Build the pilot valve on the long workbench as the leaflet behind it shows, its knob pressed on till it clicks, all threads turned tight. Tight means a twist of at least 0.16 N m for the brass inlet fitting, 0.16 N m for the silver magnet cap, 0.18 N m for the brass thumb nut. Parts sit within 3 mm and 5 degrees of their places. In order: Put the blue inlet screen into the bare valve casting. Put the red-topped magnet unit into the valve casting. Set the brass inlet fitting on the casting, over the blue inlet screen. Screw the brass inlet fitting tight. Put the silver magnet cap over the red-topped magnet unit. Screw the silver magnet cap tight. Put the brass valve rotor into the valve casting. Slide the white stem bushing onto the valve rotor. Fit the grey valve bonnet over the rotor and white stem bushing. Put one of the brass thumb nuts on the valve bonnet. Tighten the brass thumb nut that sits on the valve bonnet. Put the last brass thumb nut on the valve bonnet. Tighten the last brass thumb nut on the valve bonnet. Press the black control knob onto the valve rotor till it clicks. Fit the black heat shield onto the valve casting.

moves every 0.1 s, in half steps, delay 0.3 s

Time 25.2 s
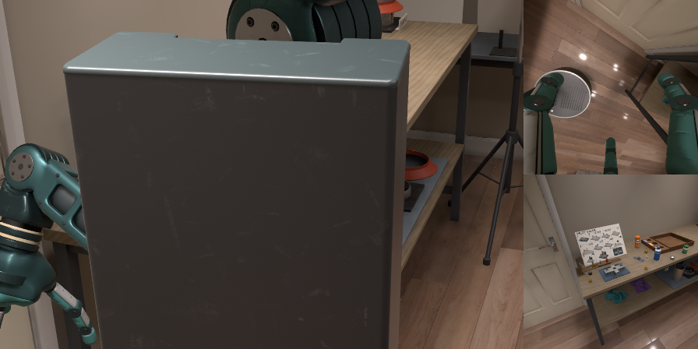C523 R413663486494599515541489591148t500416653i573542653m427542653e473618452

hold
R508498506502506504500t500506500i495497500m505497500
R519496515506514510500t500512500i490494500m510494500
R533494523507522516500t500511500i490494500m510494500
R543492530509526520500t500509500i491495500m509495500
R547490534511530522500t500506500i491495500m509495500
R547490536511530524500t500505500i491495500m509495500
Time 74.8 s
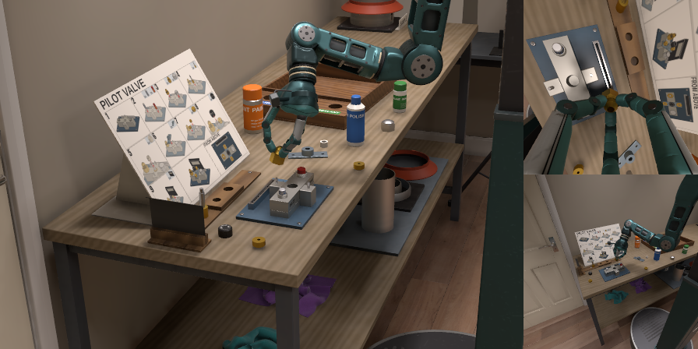C523 R504670669468595495463492593017t500484652i515509653m485509653e582629691

R494494416510484467500
R495502430508486473500
R497512458505492484500
R501520486
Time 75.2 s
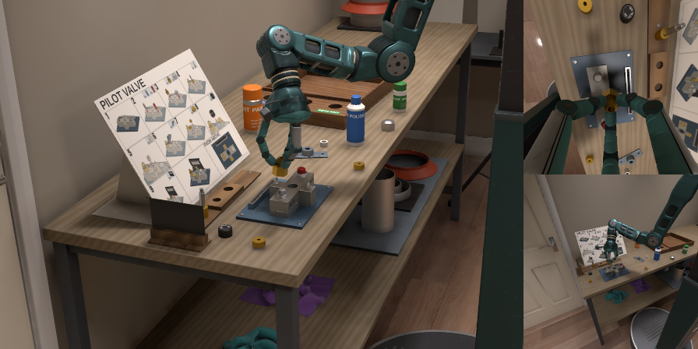C523 R503668649490599498448497586017t500484652i515509653m485509653e564625685

R502518500
R500510502
hold
hold
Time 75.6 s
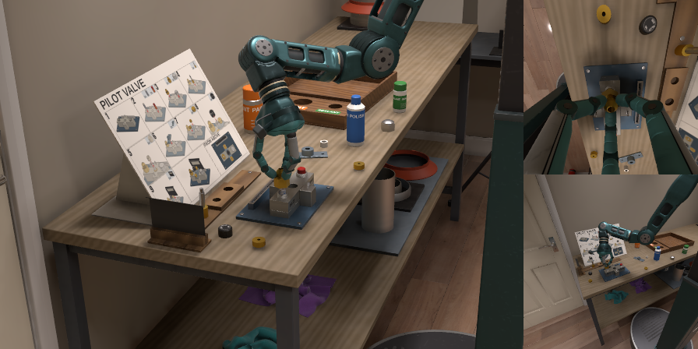C523 R503671641501600501444499583017t500484652i515509653m485509653e555621678

hold
R500500500
R502502502
R502508502
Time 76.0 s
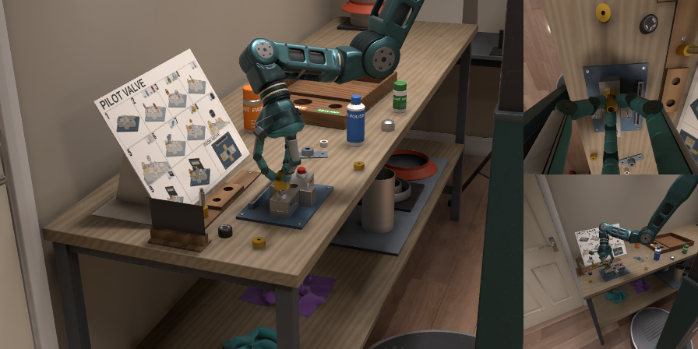C523 R503672641500600501444500583017t500484652i515509653m485509653e555621678

R500512502
R500516500
R500516500
R500516500
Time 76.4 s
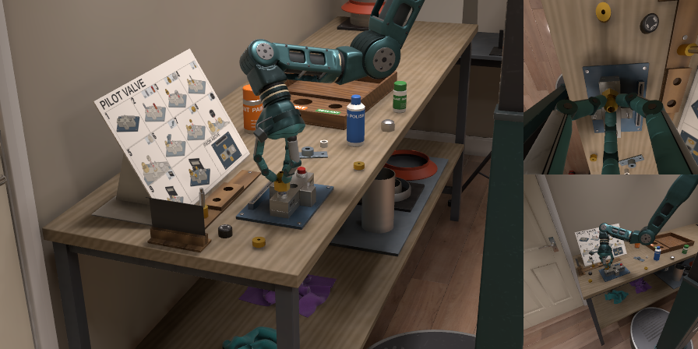C523 R503673642500600501444500583017t500484652i515509653m485509653e555621679

R500514500
R500510502500508500500
R500510502500518498500
R498510502500538498500
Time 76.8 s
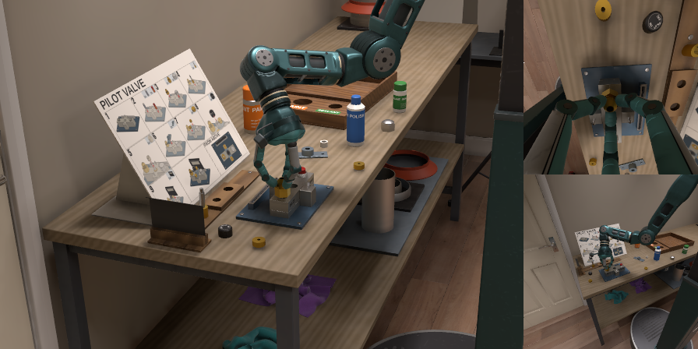C523 R503676641500600500444500583017t500484652i515508653m485509653e555621679

R500510502500556498500
R500510502500566498500
R500510502498570498500
R500510502498570498500
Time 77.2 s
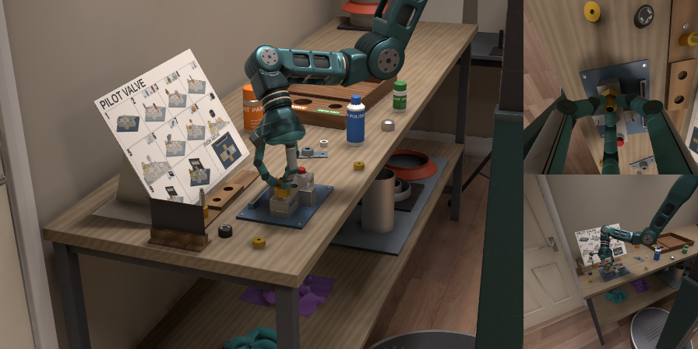C523 R503676641500600501460499592017t500484652i514508652m485509653e557622679

R498510502500570498500
R498510502500568498500
R498510502500568500500
R500510502498570500500
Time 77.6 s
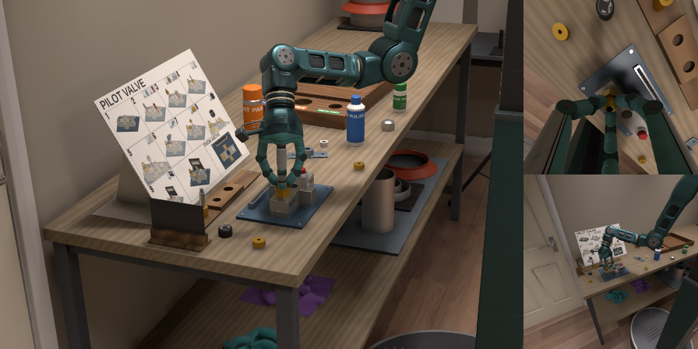C523 R503676641500600500500500600017t500484652i515508652m485509653e565625682

R498510502498570500500
R498510502498570500500
R498510500500564500500
R498510500500542500500
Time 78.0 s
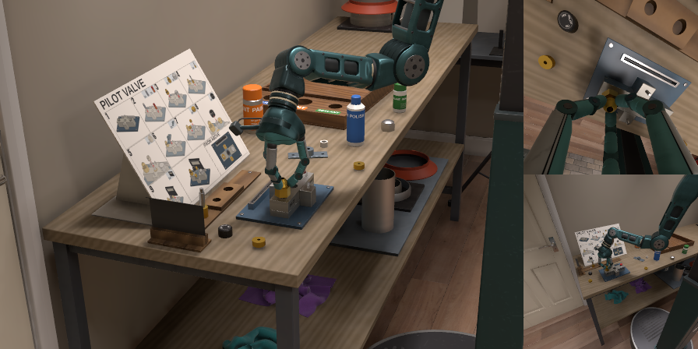C523 R504676641500600501546499589017t500484652i514508652m485509653e571627683

R498510500498518500500
hold
hold
R498508500500488500500
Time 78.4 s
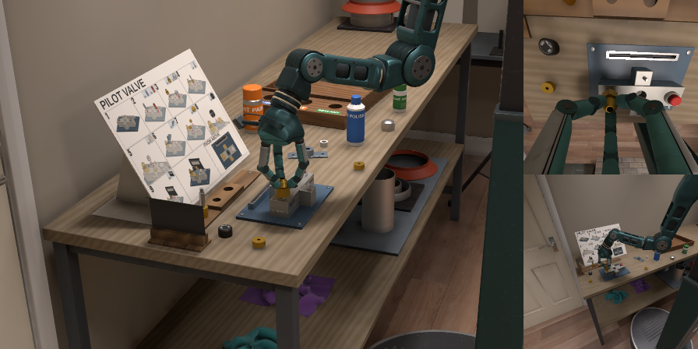C523 R504676641501600501578499563017t500484652i514508652m485509653e574628683

R498506500500474500500
R498504502498464500500
R498502502498462500500
R498500502498460500500
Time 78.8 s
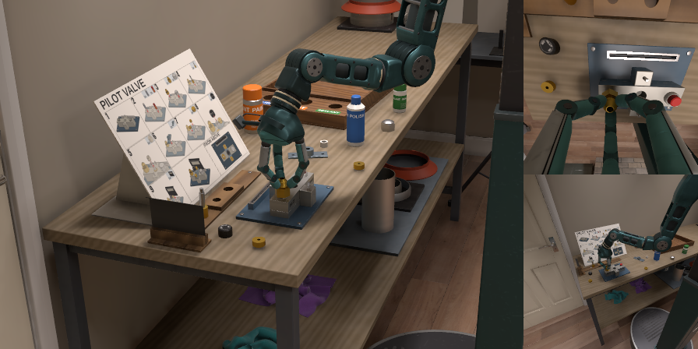C523 R504676641500600500577499564017t500484652i515508652m485509653e574628683

R498500502498460500500
R498498502498460500500
R498496502498458500500
R498494502498458500500
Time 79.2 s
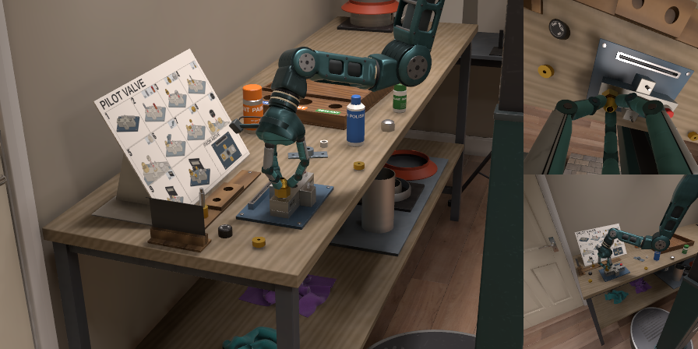C523 R504676641501600501555499583017t500484652i514508652m485509653e573627683

R498492502498460500500
R498490502498460500500
R498488502498460500500
R498488502498460500500
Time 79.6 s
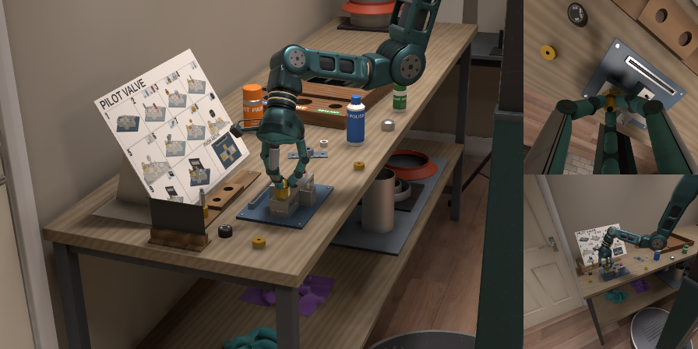C523 R503676641500600501530499595017t500484652i515508652m485509653e570627683

R498486500498460500500t500517492i483490489m517490490
R498484500500458500500
R498482500500458502500
R498482500498460502500
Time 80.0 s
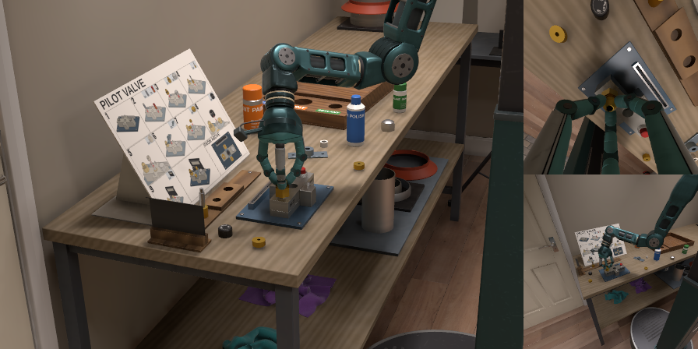C523 R504676642501600500503500600014t500483652i513507652m488507652e566626682

R498480500498460500500t500516492i482490489m518489488
R498480500498460500500
R500482500500460500500
R502490502500464500500
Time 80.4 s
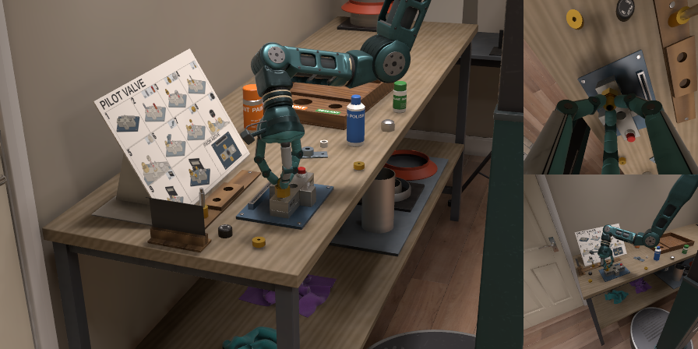C523 R503675642500600501474500597014t500483653i513507652m487507653e561624681

R502496500500468498500m514492491
R502494500500480498500t500509495
hold
hold
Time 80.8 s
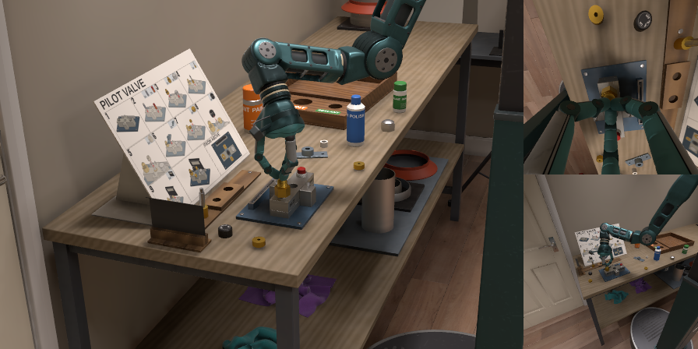C523 R503672642500600500449500586001t500491650i507504649m492505650e556622679

hold
hold
Rt500509496
Rt500498504i504502505m499501503
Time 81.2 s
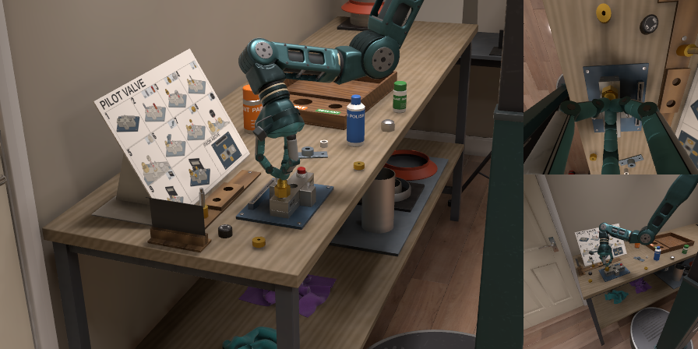C523 R503672642500600500444500583000t500492649i505503648m493504650e555621679

Ri503502505
Rt500501502i502501504m501500502
R502500502t500505500i497498501m503498501
R502498500i495497500
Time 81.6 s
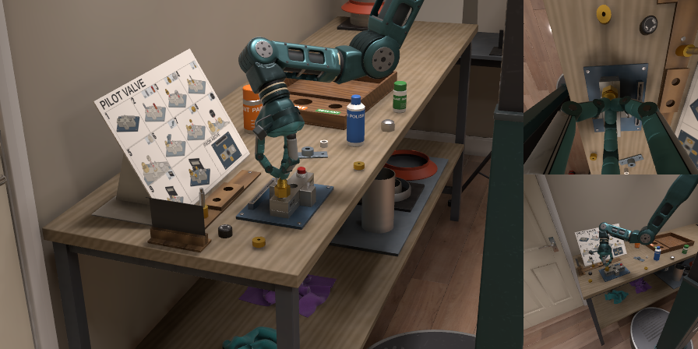C523 R503672641500600500444500583001t500491652i507504650m492504651e555621678

R502498500t500505498i494497497m504498498
R502498500t500506497i493496496m506497497
hold
hold
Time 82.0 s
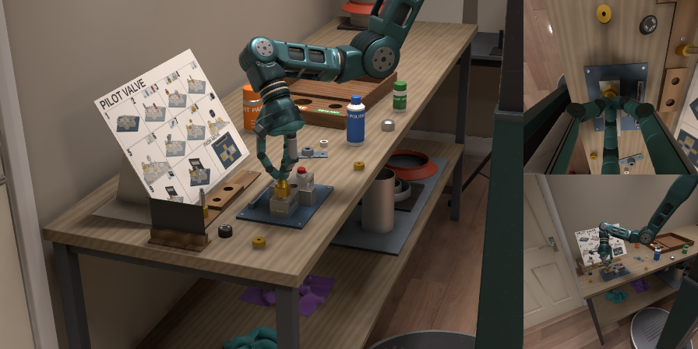C523 R503671641500600500444500583000t500492654i508504654m493504653e555621678

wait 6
Rt500503498i496497497m503498498
Rt500493499i504502499m495503499
Rt500483500i513508500m485508500
Rt500481500i516509500m483510500
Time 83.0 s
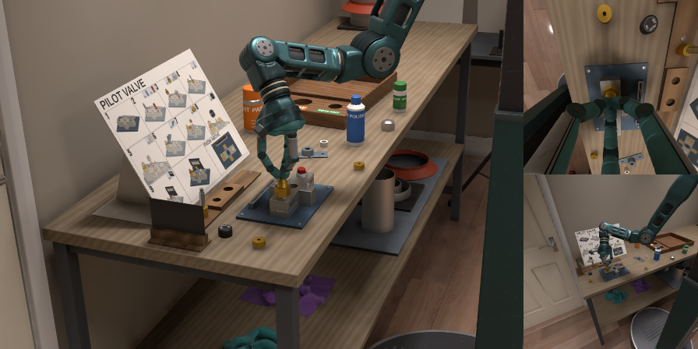C523 R504671641501600500444500583000t500492653i507504653m493504653e555621679

hold
Rm493504500
hold
hold
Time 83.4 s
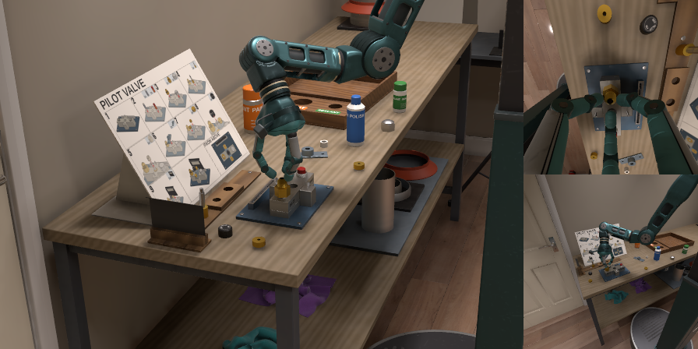C523 R503671641500600500444500583029t500475653i519511653m480511652e555621679

R500504500500494500500
R500510500500482500500
R500516500500472500500
R500518498500468500500
R500520498500466500500
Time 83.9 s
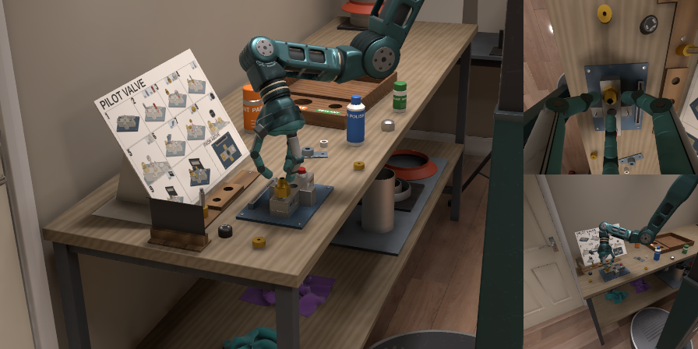C523 R503671641500600500444500583038t500472653i523513653m476514652e555621678

R502522500500468500500
R500524500500476502500t500506500i495497500m504497500
R500528500
R500524500500496500500t500506500i495497500m504497500
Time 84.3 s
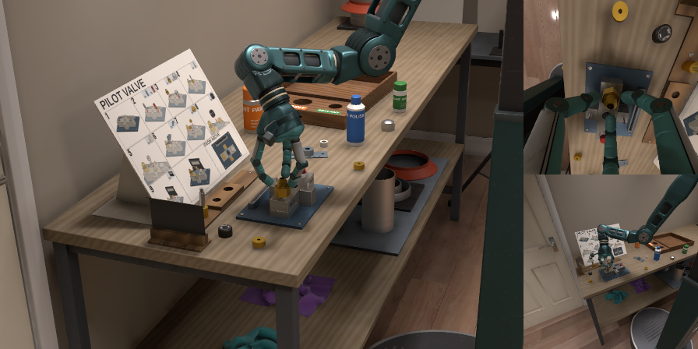C523 R504675641501600500427500568038t500472653i523513653m476514652e552619677

Rt500506500i495497500m505497500
Rt500506500i499499500
Rt500500499m505497500
Rt500505498i493496497m505497498
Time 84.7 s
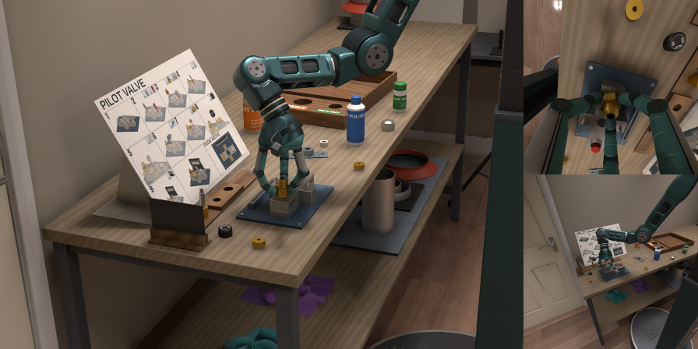C523 R504680641500600500420500560030t500477653i520511653m479512653e551618676

Rt500511495i485491493m512493494
Rt500513494i483490491m513492492
Ri484491492
hold
Rt500513495i484491492m514492493
Ri484490491m514492492
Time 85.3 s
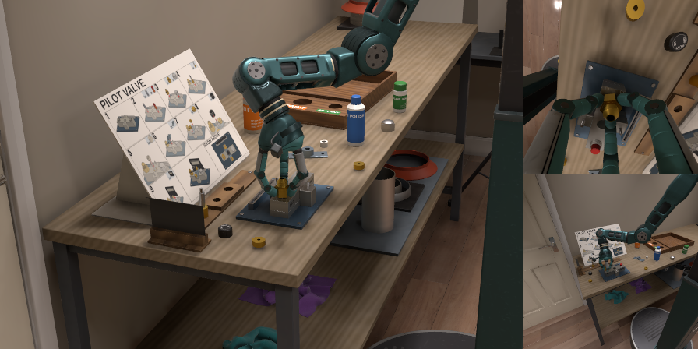C523 R504680641500600500420500560023t500480653i518510653m483510653e551618676

R500500500500522500500t500513494
R500500500500560500500
R500500502500592500500i484490491m515492492
R500500502500604500500t500514494i483490491m516491492
R500500502500606500500t500515493i482489490m516491491
R500500502500604502500i481489489m517490490
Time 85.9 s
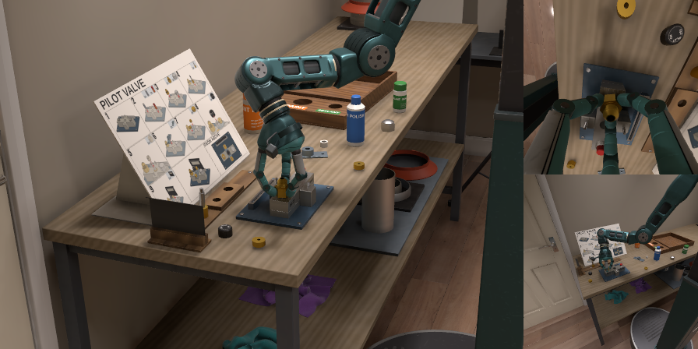C523 R504681641500600500432500573023t500480653i517510653m483510652e553620677

R500500502500604502500
R500500502500604502500
R500500502500606500500i482489490
R500500502500606500500
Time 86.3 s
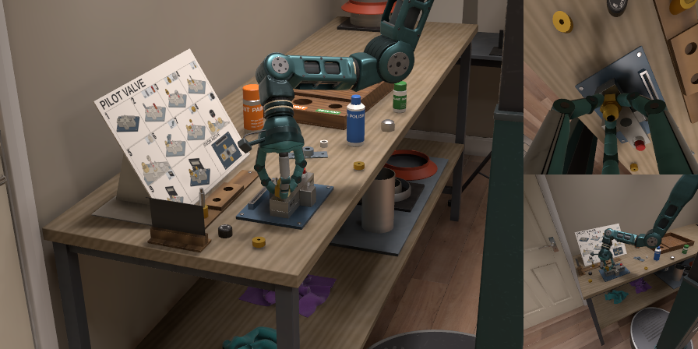C523 R504681641501600500498500600023t500480652i517510653m483510652e565625682

R500500500500582502500
R500498500500542502500
hold
R500498500500502500500
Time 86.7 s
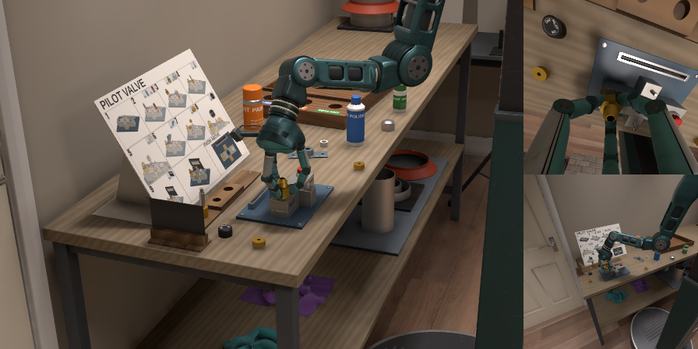C523 R504681641501600500566500575023t500480652i517510653m483510652e574628684

hold
hold
Rt500508497i491494496m509495496
R500500502500498500500t500501500i499500500m501500500
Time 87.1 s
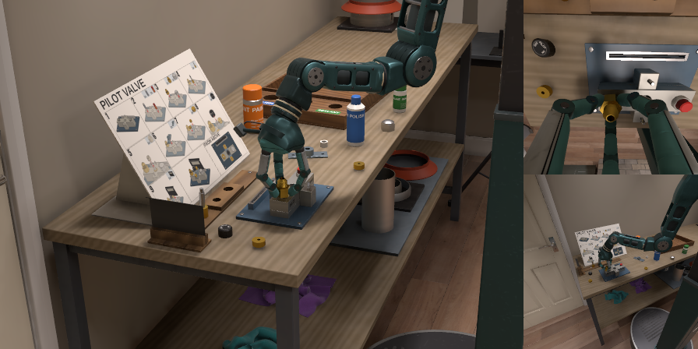C523 R504681641500600500579500562023t500480652i517510653m483510652e576628684

Rt500499500i501500500m499500500
R500500502500494500500t500498500i501501500m499501500
R500500500502474500500t500498499i502501499m499501499
R500500500502448498500t500498499i502501499m498501499
R500500500500422498500t500495500i505503500m495503500
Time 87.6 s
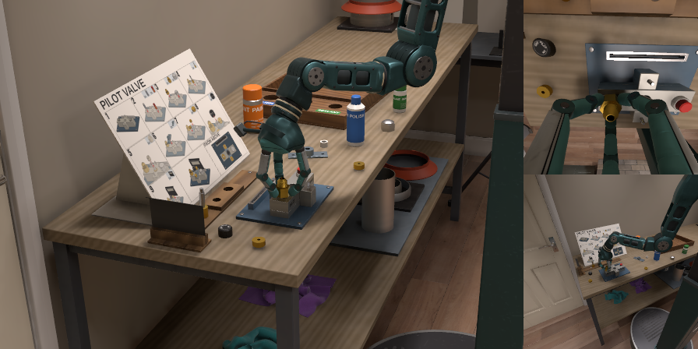C523 R503680641499600500578501562026t500479653i518511653m481511653e576628684

R500500502498408500500m496502500
R500500500498400500500t500497500
R498500500500398500500
R498500500500398500500
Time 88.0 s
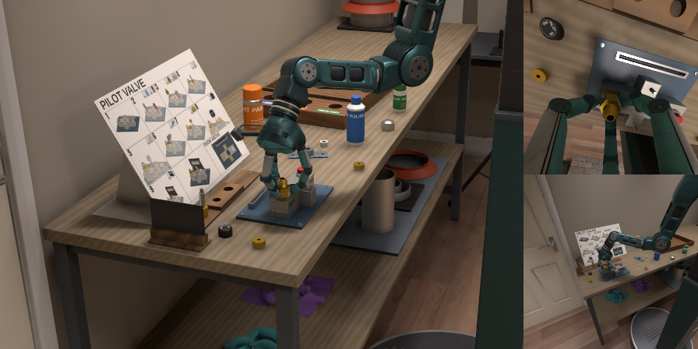C523 R504681641500600501561499579030t500476652i520512652m480512652e573627683

R498500500500398500500
R498500500500398500500
R498498500500402500500
R500498500500418500500
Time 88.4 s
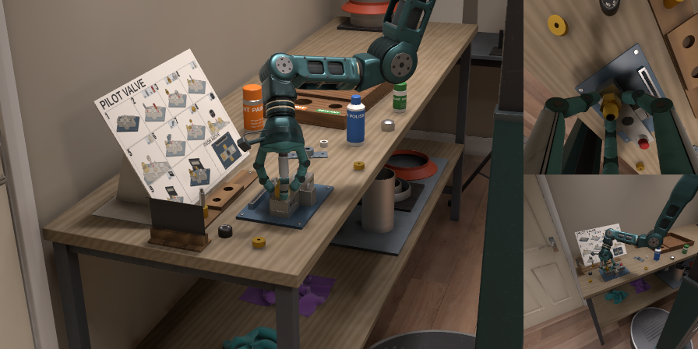C523 R504681641500600500496500600038t500473652i524514653m477513652e564625682

R500498498500440498500t500503500i497498499m501499500
R500500500500468498500t500505500i495497499m503498500
R500500500t500505500i495497500
Rt500505500i496498500m503498500
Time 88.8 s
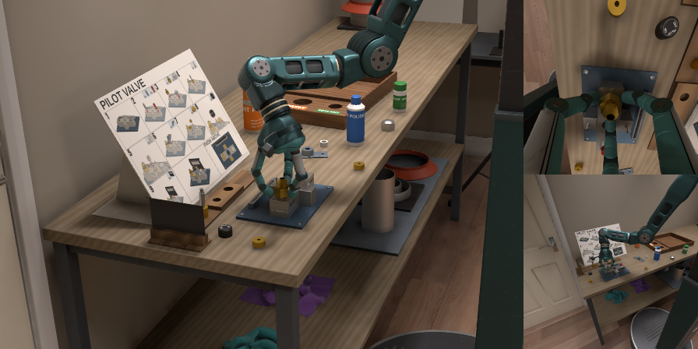C523 R503680641499600500428500570038t500473652i524514653m477514652e553620677

R500500500500510500500t500501500i501500500m503498500
R500500500502544500500m503498501
R500500502502580500500t500504499i494497498m503498499
R500500500500600502500t500510496i488493495m509495495
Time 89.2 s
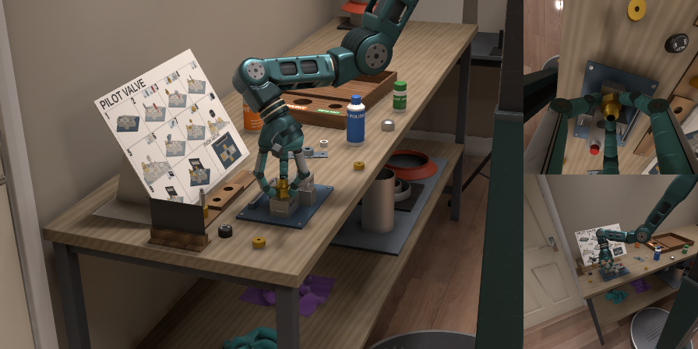C523 R504681641500600500419501559030t500477653i520512653m479512652e551618676

R500500500498604502500
R500500500498604500500t500510496i488493495m510494495
R500500502500606500500t500511495i487492494m511493494
R500500502500604500500t500513495i486491493m513492494
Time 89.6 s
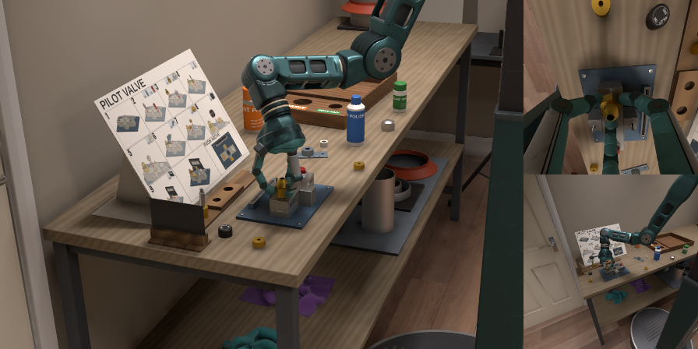C523 R504681641500600501454500589027t500478653i519511652m481511652e557622679

R502500500500604502500t500514494i484491492m514491493
R502500500500604502500t500515493i484490491m515491492
R500500500500598500500i484490491
R500498500500564500500i484490491
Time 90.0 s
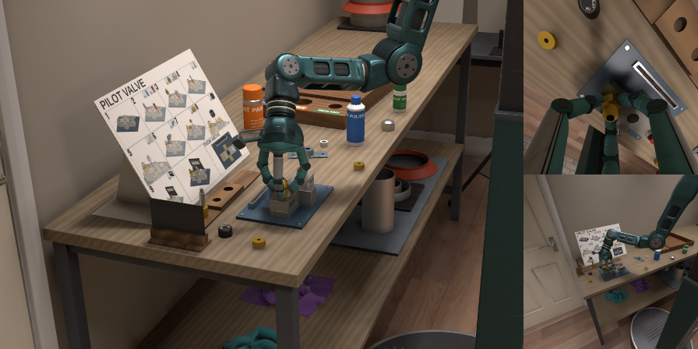C523 R504681641500600500525500597026t500479652i518511652m482511651e569626683

R500498500500526500500
hold
hold
R500498500500500500500
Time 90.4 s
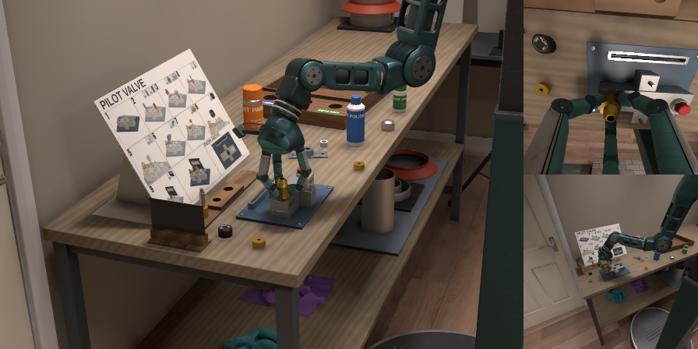C523 R504681641500600500575500566025t500479652i518510652m482510651e575628683

hold
Rt500507497i492495496m507495496
Rt500499500i499500500m501500500
R500498500500484500500i501500500m499500500
R500500500500460500500t500499500i501501500m499501500
R500500502500436500500t500498500i501501500m498501500
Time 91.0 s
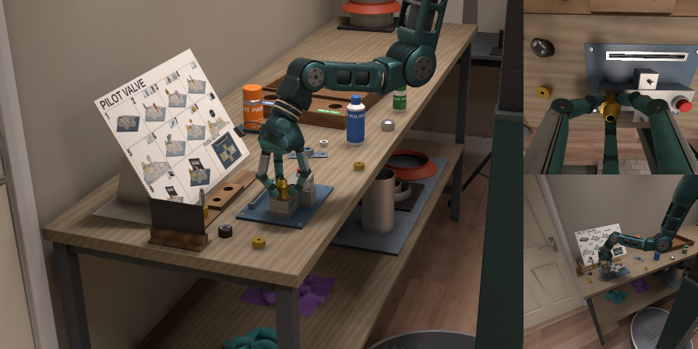C523 R504681641500600500579500562026t500479652i518511652m481511652e575628683

R500500502500420500500t500497500i502501500m498501500
R500500500500414500500t500497500i503501500
R500502500500412500500m498501500
R498500500500410500500t500498500i502501500m498501500
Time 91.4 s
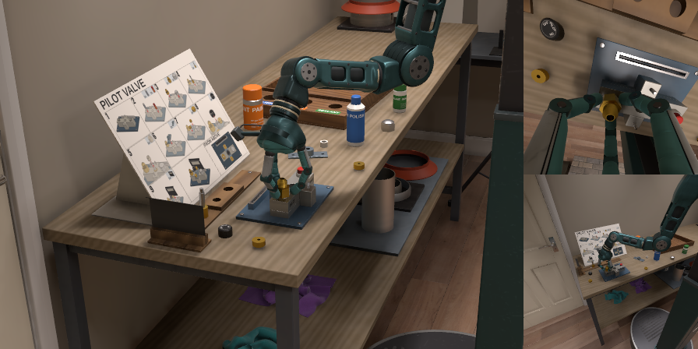C523 R504681641500600500555500583030t500476652i520512652m480512652e574628684

R498500500500410500500
R498500500500420500500i501501500
R500500500500434498500
R500498500500456498500t500505500i496498500m503498501
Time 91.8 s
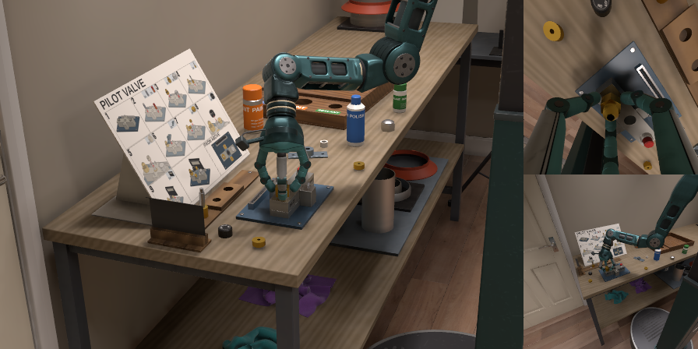C523 R504681641499600500496500600036t500473652i522513652m478513652e566626682

hold
Rt500505500m504498500
Rt500501500i499500500m501499500
R500500500500522500500t500505499i494497498m506496498
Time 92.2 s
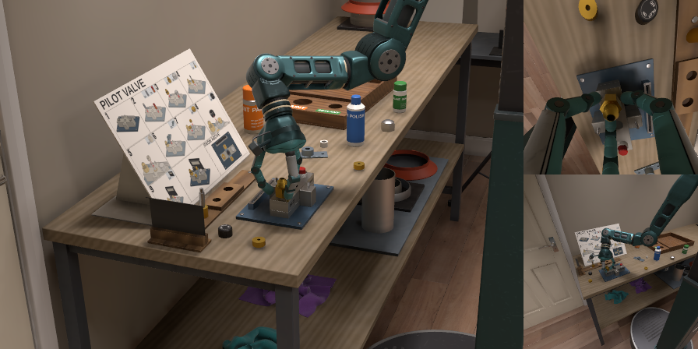C523 R504681641500600500457500590033t500475653i522513652m478513652e558623680

R500502500500558500500t500510496i488493494m512493494
R500502502500584500500t500510496i487493494m513493494
R500500502500594500500t500509496
R500500502500596502500t500510495i487493494m513492493
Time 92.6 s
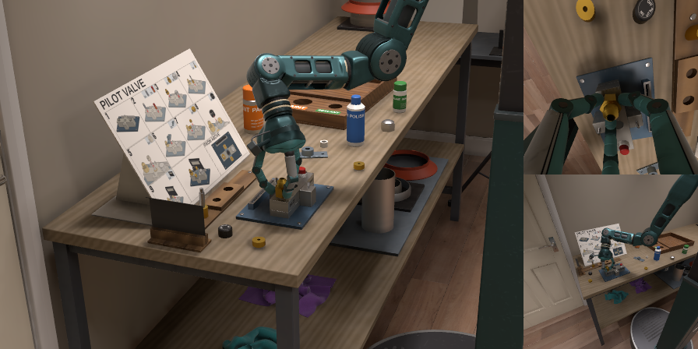C523 R504681641500600500466500594026t500479652i518511652m482511652e559623680

R502500500500596502500t500512495i486492493m515491493
R502500502500596500500t500513494i484491492m516491491
R500500502500596500500
R500500500500576502500
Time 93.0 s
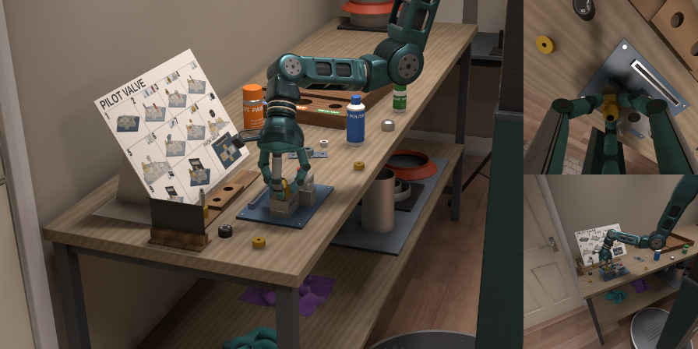C523 R504681641500600500530500595023t500480652i517510651m483510652e568626683

R500498500500540502500i485491492
hold
hold
hold
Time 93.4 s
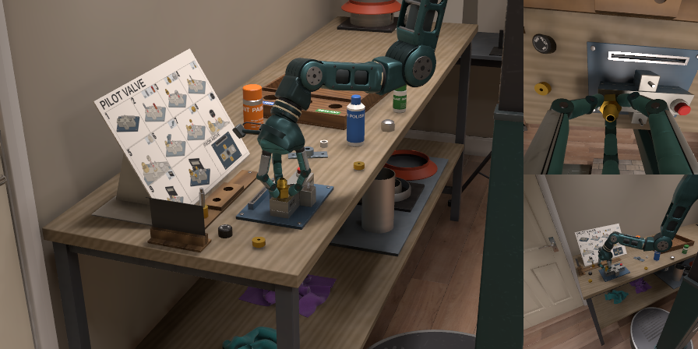C523 R504681641500600500578500563023t500480652i517510651m483510652e575628684

Rt500507497i492495496m508495496
R500500500500496500500t500499500i499500500m501500500
R500500500500474500500i501500500m499500500
R500500502500446500500t500498500i501501500m499501500
R500500502500420500500t500498500i502501500m498501500
